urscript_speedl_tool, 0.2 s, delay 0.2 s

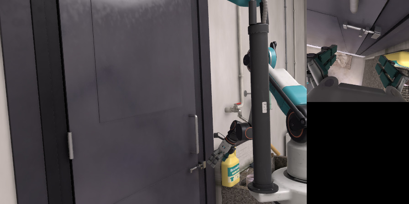R 330 505 1659, -44 82 37, 64 0 77, 120. Camera 1537, 0 8 100, 100 6 0

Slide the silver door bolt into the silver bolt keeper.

halt
